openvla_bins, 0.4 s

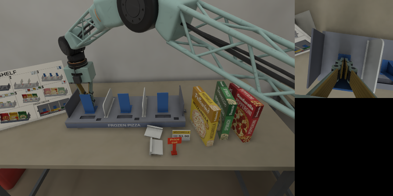R -316 38 957, 5 82 57, 100 -2 -7, 2. Base. Camera 625, -6 -82 -57

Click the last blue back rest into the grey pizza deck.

129 128 128 127 128 127 61 128 128 128
